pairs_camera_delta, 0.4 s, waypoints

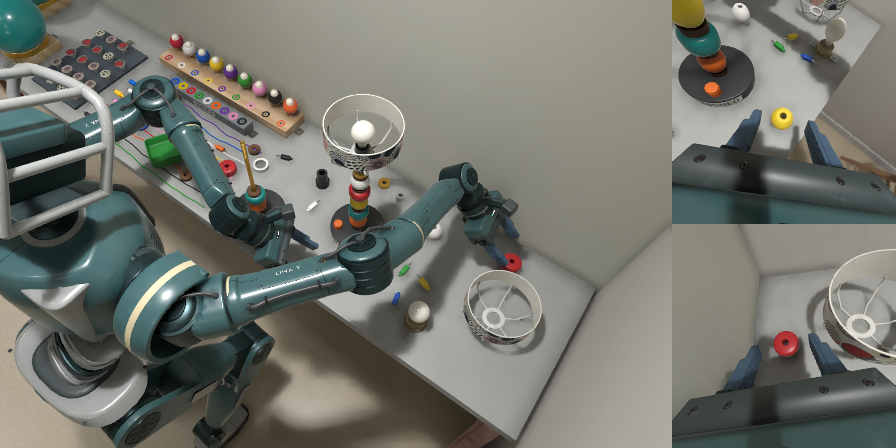R 372 49 1091, 62 66 43, -47 75 -47, 66. L -57 77 1077, 71 45 54, -14 84 -52, 61. Base. Camera 1026, -1 -53 -85

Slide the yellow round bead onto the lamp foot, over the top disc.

R: position x=+0 y=+0 z=+6 rotation rx=+0.0 ry=+0.0 rz=-0.4 | L: position x=+25 y=+27 z=+37 | base forward=+0 left=+0 turn_left=+0.0
